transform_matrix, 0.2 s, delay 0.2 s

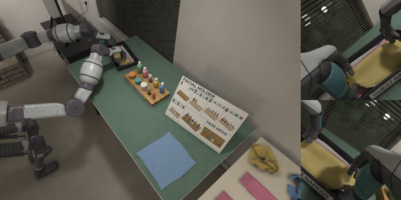R 1025 -63 61, 23 0 -97, 97 5 23, 31, tips 21 32 153, 30 83 154, 6 84 154. L 1050 131 61, 22 -7 -97, -93 29 -23, 30, tips 22 -33 153, 30 -83 155, 6 -83 154. Base. Camera 512 -1162 1054, 36 48 -80, 79 -61 -1
right matrix: -0.047 0.972 0.231 1.025 0.999 0.048 0.004 -0.063 -0.008 0.230 -0.973 0.061; gripper: 0.031; thumb: 0.021 0.032 0.153; index: 0.030 0.083 0.154; middle: 0.006 0.084 0.154
left matrix: -0.296 -0.930 0.220 1.050 -0.955 0.288 -0.065 0.131 -0.003 -0.229 -0.973 0.061; gripper: 0.030; thumb: 0.022 -0.033 0.153; index: 0.030 -0.083 0.155; middle: 0.006 -0.083 0.154
base: 0.000 0.000 0.000

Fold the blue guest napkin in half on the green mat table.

right matrix: -0.047 0.972 0.230 1.017 0.999 0.047 0.004 -0.063 -0.007 0.230 -0.973 0.071; middle: 0.006 0.083 0.154
left matrix: -0.296 -0.930 0.220 1.041 -0.955 0.289 -0.065 0.131 -0.003 -0.229 -0.973 0.072
